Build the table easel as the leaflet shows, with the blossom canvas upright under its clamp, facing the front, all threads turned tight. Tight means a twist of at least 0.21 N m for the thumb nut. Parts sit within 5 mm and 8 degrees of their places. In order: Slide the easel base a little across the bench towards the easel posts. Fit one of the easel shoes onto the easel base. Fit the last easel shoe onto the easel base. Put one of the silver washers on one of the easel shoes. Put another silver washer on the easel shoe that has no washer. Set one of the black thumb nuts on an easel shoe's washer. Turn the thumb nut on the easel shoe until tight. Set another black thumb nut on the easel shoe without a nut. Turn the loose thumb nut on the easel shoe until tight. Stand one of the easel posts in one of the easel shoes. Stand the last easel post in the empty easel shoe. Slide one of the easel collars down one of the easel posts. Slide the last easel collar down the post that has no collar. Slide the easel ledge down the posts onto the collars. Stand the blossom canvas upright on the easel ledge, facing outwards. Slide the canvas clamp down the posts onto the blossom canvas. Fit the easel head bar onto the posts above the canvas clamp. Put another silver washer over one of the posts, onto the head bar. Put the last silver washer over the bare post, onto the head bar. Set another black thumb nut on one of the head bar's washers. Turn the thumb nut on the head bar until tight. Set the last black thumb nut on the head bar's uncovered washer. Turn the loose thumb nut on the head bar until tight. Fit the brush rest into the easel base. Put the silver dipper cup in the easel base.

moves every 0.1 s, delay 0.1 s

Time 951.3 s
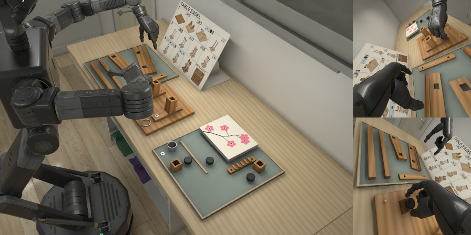C544 R453740535502600500520500598010t497529624i533563625m507545570r490541562l478541556e463665438 L459719607500600500428500569056t515502624i515405625m506456574r490460566l478461560e369684623

Rt510507500i495492499
Ri495494499
Rt509505500i494494498
Rt510505499i493495497
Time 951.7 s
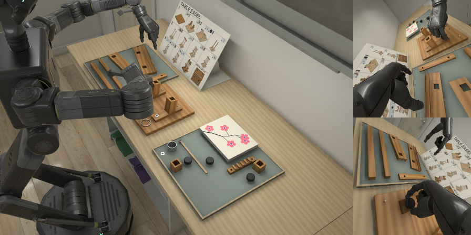C544 R453740535501600500521499598005t500532624i530560626m507545570r490541562l478541556e463665438 L459719607500600500428500569056t515502624i515405625m506456574r490460566l478461560e369684623

Rt512506498i493495497
Rt513507498i493494497
Rt513508497i493493497
Rt512509497i493492497
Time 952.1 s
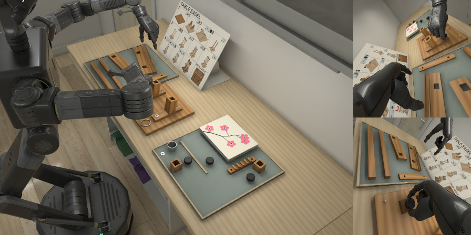C544 R453740535502600500520500598012t506527624i524564625m507545570r490541562l478541556e463665438 L459719607500600500428500569056t515502624i515405625m506456574r490460566l478461560e369684623

Rt510510497
Rt505500500i496500500
Rt503498500i498503500
Rt503496500i499505500
